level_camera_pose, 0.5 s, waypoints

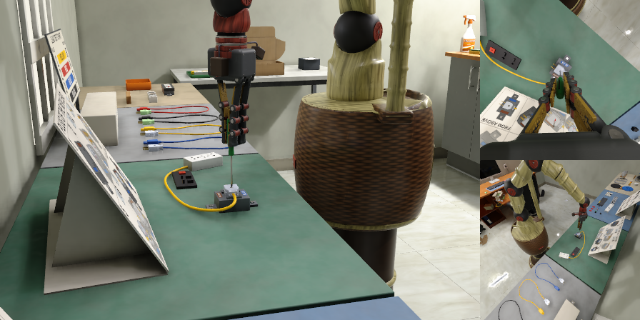R -19 259 1053, -1 100 -1, 76 0 -65, 15. Base. Camera 419, 0 29 96, 100 1 0
R495565513499600499576500435015 B500500500

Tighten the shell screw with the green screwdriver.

R495565512500600500473500404007
